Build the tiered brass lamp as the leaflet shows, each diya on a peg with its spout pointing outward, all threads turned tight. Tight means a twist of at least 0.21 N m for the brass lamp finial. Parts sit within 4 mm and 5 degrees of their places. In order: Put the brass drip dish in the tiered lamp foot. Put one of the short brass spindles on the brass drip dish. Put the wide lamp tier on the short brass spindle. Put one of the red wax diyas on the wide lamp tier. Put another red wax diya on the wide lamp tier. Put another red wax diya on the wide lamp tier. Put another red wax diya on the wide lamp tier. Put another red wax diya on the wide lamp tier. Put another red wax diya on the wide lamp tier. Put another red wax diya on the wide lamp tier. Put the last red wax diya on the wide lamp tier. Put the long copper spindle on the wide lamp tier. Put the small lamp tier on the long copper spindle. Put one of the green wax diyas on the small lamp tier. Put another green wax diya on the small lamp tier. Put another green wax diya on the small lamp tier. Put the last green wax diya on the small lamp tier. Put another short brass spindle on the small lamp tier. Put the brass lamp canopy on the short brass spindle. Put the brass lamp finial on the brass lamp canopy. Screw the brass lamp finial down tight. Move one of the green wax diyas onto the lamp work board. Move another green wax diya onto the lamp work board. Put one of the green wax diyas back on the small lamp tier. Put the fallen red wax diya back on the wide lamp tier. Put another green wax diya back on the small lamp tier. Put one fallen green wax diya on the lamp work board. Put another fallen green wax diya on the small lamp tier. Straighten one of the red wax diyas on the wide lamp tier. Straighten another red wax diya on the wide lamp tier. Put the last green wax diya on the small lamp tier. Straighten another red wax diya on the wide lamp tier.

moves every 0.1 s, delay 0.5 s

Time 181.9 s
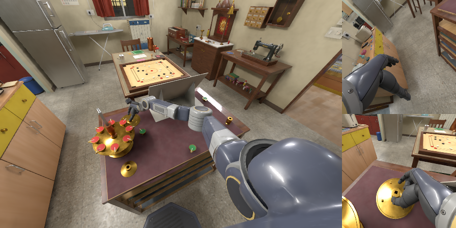C545 R430642386449583476458500591029t515516624i515578625m506543574r490540566l478539560e532588331 L333615261500600500549500413096t515512623i521394624m504394625r487393622l472396602e392601189 E475545

hold
hold
hold
R501506498
R500512497
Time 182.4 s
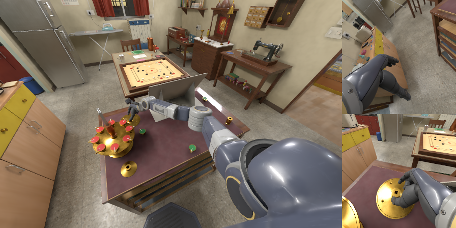C545 R429642386449583477458500591029t515516624i515578625m506543574r490540566l478539560e532588331 L333615261500600500549500413096t515512623i521394624m504394625r487393622l472396602e392601189 E475545

R499515497
R500513498
R501507499
R502502499
hold
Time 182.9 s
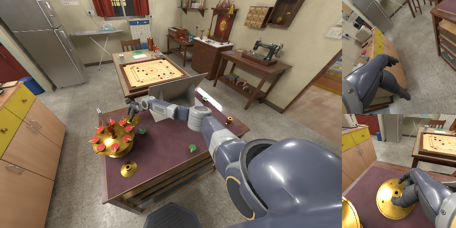C545 R429643386449583477458500591029t515516624i515578625m506543574r490540566l478539560e531588330 L333615261500600500549500413096t515512623i521394624m504394625r487393622l472396602e392601189 E475545

Rt500505500i500496500
Rt500506500i500495500
Ri500495500
Rt500505500i500495500
